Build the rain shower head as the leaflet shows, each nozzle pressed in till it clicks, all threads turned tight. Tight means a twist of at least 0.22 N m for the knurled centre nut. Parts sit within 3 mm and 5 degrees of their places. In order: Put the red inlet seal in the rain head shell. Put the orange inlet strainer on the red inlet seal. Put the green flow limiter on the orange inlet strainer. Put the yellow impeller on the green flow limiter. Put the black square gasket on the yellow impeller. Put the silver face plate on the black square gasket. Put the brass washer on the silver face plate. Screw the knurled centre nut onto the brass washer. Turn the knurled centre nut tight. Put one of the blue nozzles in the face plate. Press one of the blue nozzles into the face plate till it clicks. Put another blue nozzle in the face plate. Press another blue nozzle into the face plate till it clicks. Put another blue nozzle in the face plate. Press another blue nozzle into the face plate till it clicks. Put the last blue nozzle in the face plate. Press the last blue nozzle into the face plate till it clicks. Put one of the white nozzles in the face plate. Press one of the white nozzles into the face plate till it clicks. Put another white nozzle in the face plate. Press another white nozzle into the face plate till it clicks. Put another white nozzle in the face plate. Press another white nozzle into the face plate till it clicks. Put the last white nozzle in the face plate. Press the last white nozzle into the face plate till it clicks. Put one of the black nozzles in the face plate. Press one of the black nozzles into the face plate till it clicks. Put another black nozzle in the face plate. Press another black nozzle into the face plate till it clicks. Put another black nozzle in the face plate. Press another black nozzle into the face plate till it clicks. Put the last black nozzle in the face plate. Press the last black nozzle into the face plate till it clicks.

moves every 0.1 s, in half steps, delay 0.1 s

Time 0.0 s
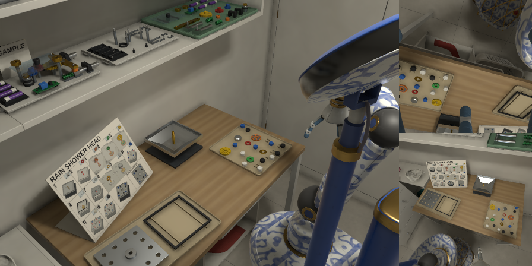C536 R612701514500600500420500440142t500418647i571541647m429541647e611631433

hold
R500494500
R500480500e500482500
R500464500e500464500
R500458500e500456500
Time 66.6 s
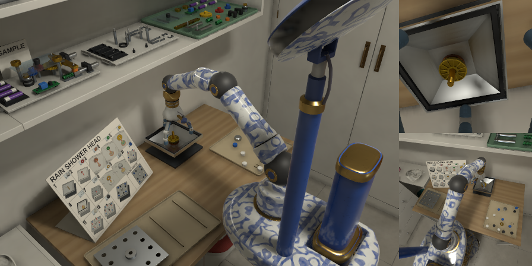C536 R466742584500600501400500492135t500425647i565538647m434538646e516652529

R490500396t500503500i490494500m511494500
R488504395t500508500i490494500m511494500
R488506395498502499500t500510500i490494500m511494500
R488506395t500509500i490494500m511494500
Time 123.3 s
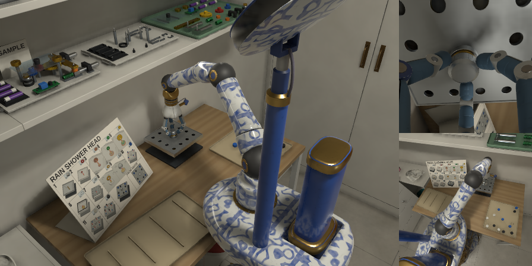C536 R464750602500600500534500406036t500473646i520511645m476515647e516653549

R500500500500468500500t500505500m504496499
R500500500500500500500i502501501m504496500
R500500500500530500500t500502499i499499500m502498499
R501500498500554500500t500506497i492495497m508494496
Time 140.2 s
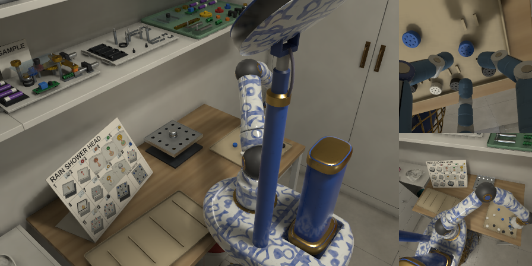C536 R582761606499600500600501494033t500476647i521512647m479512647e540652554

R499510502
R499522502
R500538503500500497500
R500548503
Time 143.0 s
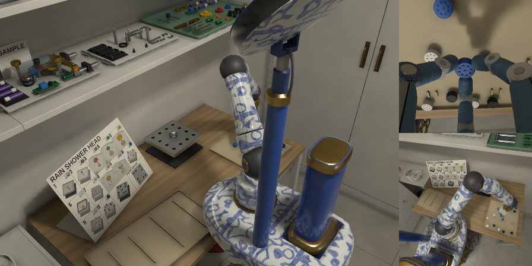C536 R550761599500600501596499528019t500482646i515508646m484509646e524643544

R400480476500470500500
R401480474500470500500
R401480474499470502500
R400482476499470502500
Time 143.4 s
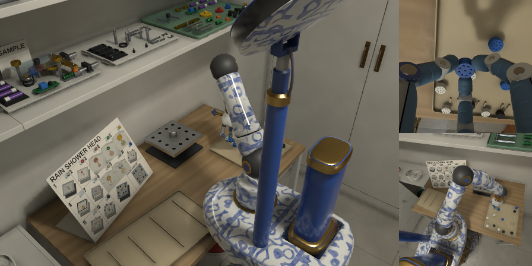C536 R528757593501600501587499549019t500482646i514508646m484509647e515638535

R400482476499470502500
R400480476499470502500
R401480474500470500500
R400480476500470500500
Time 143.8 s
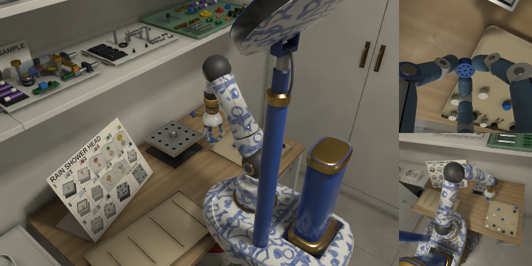C536 R506752588500600500573500568019t500482646i514508646m484509647e509636527

R400480476499470502500
R400480476499470502500
R403482475499472502500
R409482477500474500500
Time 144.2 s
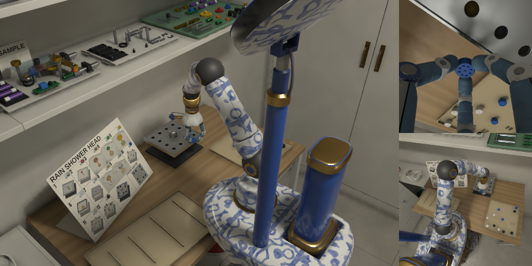C536 R484748583500600500556500583019t500482646i514508646m484509647e503635521

R419484480500476500500
R443490486500482503500
R468494493500490503500
R485496496
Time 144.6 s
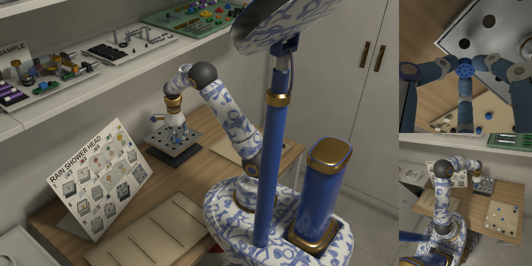C536 R467745579500600500541500591019t500482646i514508646m484509647e498637518

R497498498500498500500
hold
R500500500
hold
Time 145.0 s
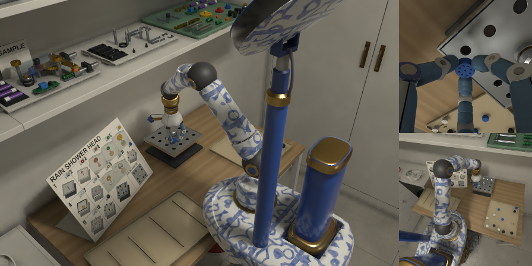C536 R465744578500600500538500592019t500482646i514508646m484509647e498637518

R500508500
R502516501
R500528500
R500534500i494495497m508494496
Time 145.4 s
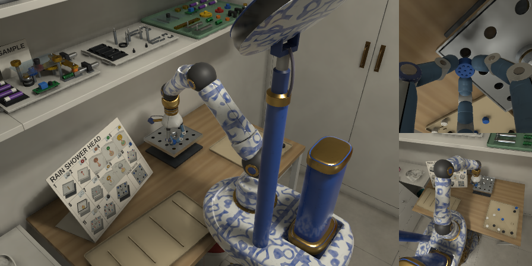C536 R465747578500600500539500592019t500482646i514508646m484509647e497638518

R500528500
R500520500
R500516500
R500514500
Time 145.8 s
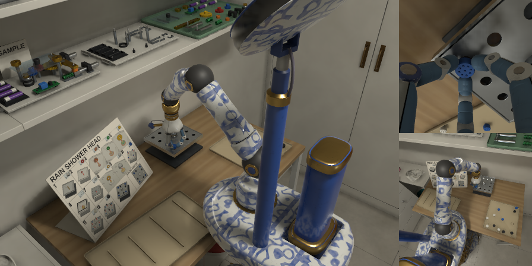C536 R465753578500600500539500592019t500482646i515508646m484509647e495641520

hold
hold
hold
Rt500505498i495497498m506495497
Rt500502499i498499499m502498499
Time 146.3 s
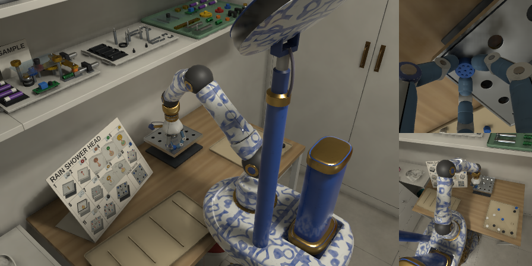C536 R465754578500600500539500592019t500482646i515508646m484509646e495641521

Rt500499500i501500500m499500500
Rt500499500i501501500m499501500
Rt500498500i502501500m498501500
R500498500t500498500i502501500m498501500
R500490500t500496500i503502500m497502500
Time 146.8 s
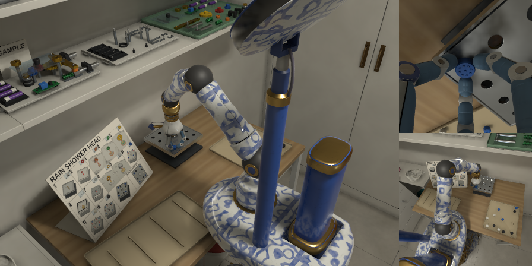C536 R465754578500600500539500592024t500480646i517509646m482510647e495641521

R500482500i503502500
R500478500m498501500
R500478500t500503500i497499500m503498500
R500486500t500505500i496498500m504497500
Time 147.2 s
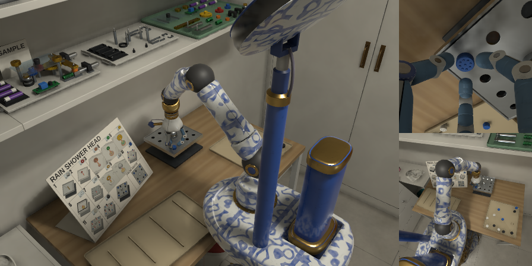C536 R465750578499600500539500592030t500477646i520511646m480512647e496640520

Ri496498500m504497500
Rt500505500i496498500m505497500
R500502500t500505500i496498500m505497500
Rt500505500i496498500m505497500
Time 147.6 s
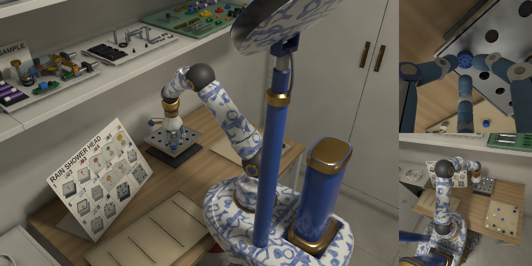C536 R465749578500600500539500592018t500483647i515509647m485508647e496639519

Rt500505500i496498500m505497500
Rt500505500i496498500m505497500
Rt500505500i496497500m505497500
Rt500505500i495497500m505497500
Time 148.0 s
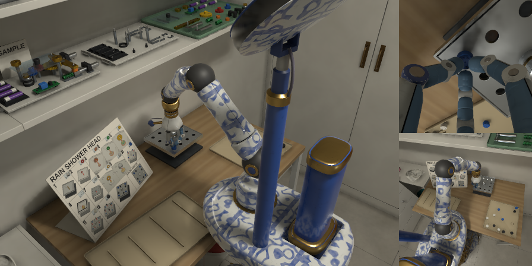C536 R465750578500600500539500592006t500489647i511506647m491505647e496639519

Rt500505500i495497500m505497500
R502502501t500504500i495497500m504498499
R500510500t500504498i495497497m506497496
R500518500t500506497i493496496m508495495
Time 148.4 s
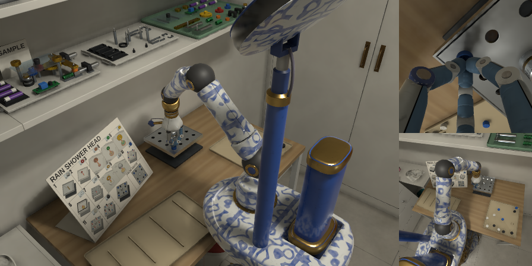C536 R465750578500600500539500592000t500493648i507504648m493504648e496639520

R500524500m507495496
R500528500m507496497
R500530500
hold
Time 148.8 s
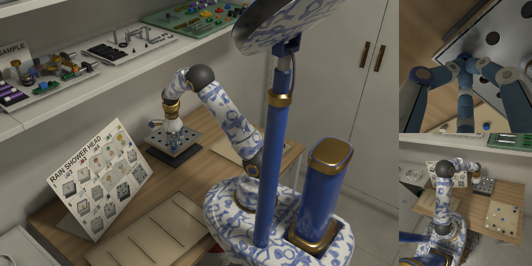C536 R465752578499600501539500592000t500493647i507504647m494503647e495640520

hold
R500512500
R500496500t500505498i494497497
R504486501t500500499i499500498m501499498
R516476502t500490499i508505499m492505499
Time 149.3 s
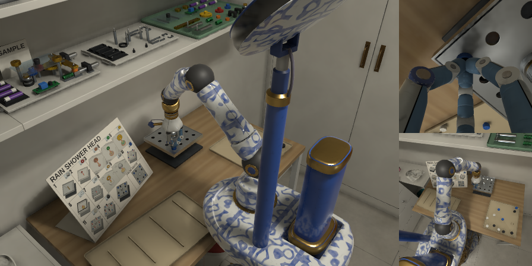C536 R465751578500600500539500592000t500493647i507504647m494504648e496640520

R541474509t500484499i513508499m486508499
R566476516t500485500i513508500m486508500
R585478521
R597478525
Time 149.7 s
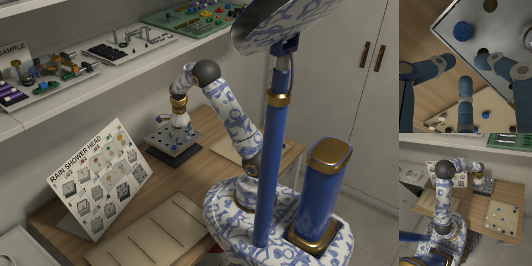C536 R476746581499600500539500592028t500477646i519511646m482511646e501636520

R600486524
R603496524
R603506524
R600514524
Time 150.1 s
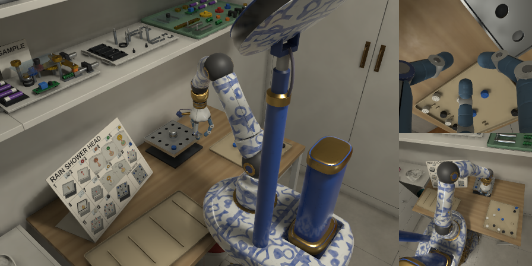C536 R498744586499600500539500592033t500475647i521512646m479512647e511632522

R600522524
R597526522
R596528524
R597530525
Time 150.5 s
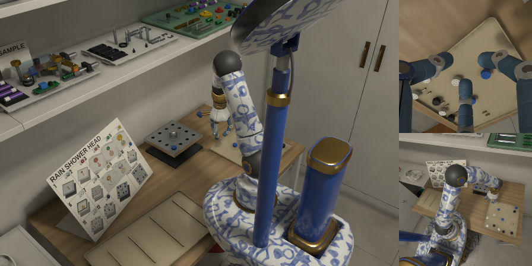C536 R520749591499600500538500592033t500475647i521512646m479512647e518632528

R598530523
R597528522501502498500
R597530522
R596530524e535528540
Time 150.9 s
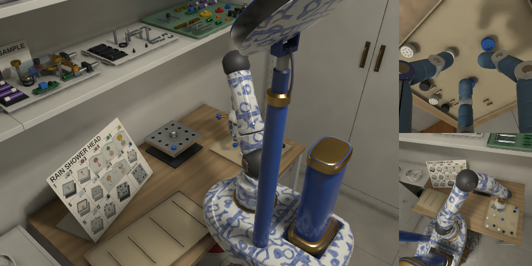C536 R541755596499600500539500592033t500475647i521512646m479512647e527636537

R590526521
R578522517
R556516513
R534510509
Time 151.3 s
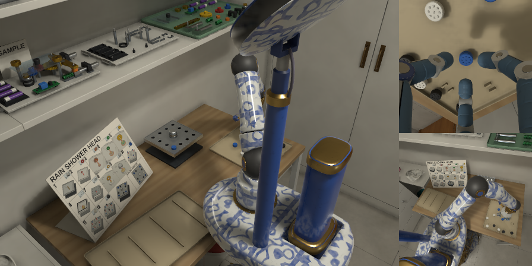C536 R560761600499600500539500592033t500475647i521512646m479512647e535642545

R515504504
hold
hold
hold
R498510499
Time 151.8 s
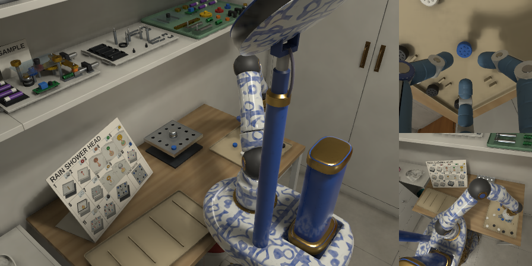C536 R562762601500600500539500592033t500475647i521512646m479512647e537643547

R498524499
R498538499
R498544499498500499500
R500540500
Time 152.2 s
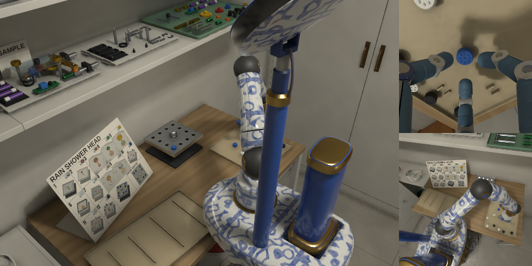C536 R562768601500600500539500592033t500475647i521512646m479512647e538646549

R500528500t500503500i498499500m502498500
R501516498502498501500t500508500i494496500m507496500
R500506500t500504500i497498500m503499500
Rt500504498i495497498m506497497
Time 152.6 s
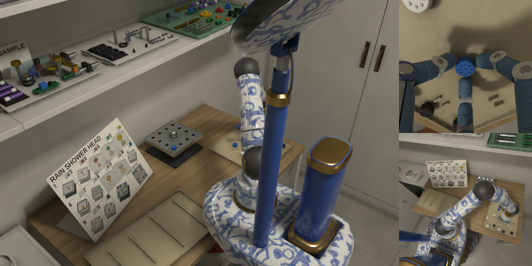C536 R562773601500600500539500592025t500480647i518511646m482510647e538650552

Rt500502500i499499500m502499500
R500500500t500504501i497498501
R500502500t500501500i498499500m502499500
Rt500504497i494497496m507496496
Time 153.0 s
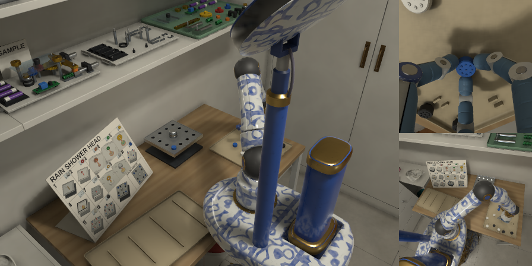C536 R562773601500600500538500592021t500482647i517509647m484510647e539650552

Rt500505496i493496495m508495495
Rt500504498i495497497m506496497
Rt500502499i497499499m503498498
R500496500
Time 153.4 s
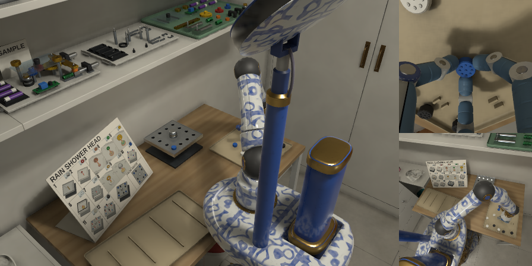C536 R562774601500600500538500592020t500482646i516509645m485509646e539650552

R500486500i496499499
R496474499
R473460499
R448450502
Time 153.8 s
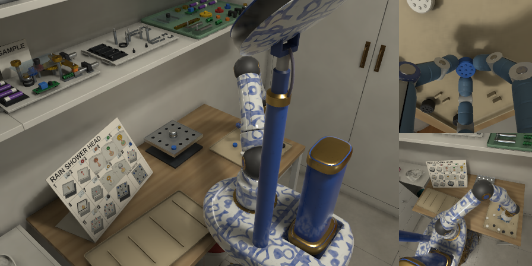C536 R561770601500600500539500592020t500482646i516509646m484509645e538648551

R424450504
R406456503
R401460504t500503499i496498498m505497498
R401458504
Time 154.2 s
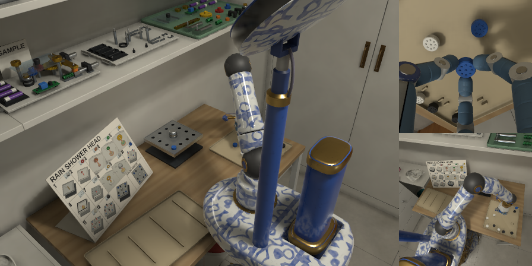C536 R544759601500600500538500592020t500482646i516509646m484509645e529642544

R399458503
R399458503
R401460504
R399462506m505498498
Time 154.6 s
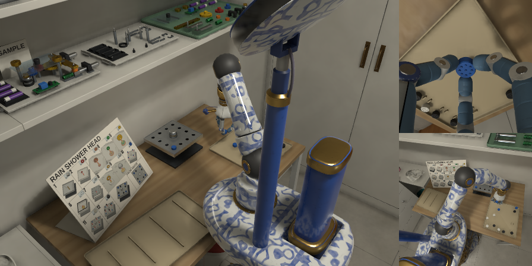C536 R522750602500600500539500592020t500482646i516509645m484509646e519639538

R398468504
R398474504
R404486504500500500500i495497498m505497498
R414498504t500504499m506497498
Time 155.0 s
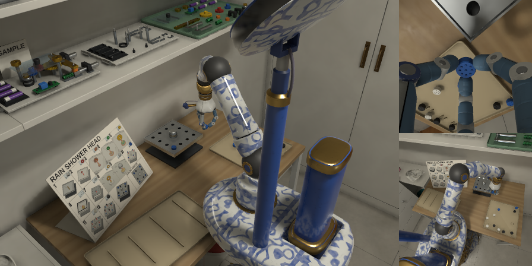C536 R499744603500600500539500592020t500482646i516509645m484509646e510640534

R436504504
R463506502t500504498
R484502501i494497497
hold
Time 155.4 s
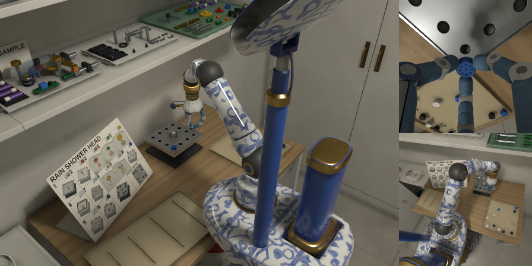C536 R487744604501600500539500592020t500483646i516509646m485509646e504644534

R500500500m506496497
Rt500503499i495498498m505497498
R500502500t500502499i496499499m504498498
R502508501
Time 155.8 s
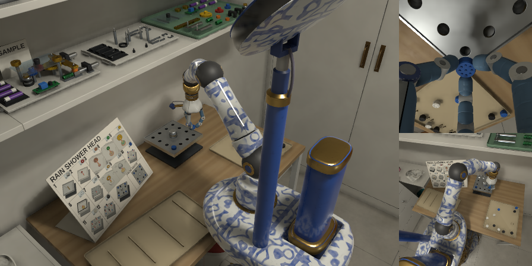C536 R487745604500600500539500592020t500482646i516509645m485509646e504644534

R503516500
R503528500
R501534498
R501530498
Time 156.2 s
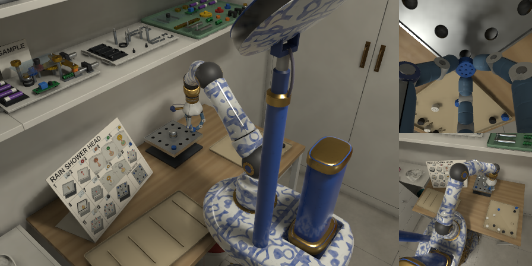C536 R488749604500600500539500592020t500482646i516509646m485509646e503645535

R501522498t500503499
R500516500i495498498
R500512500m505497498
R500508500
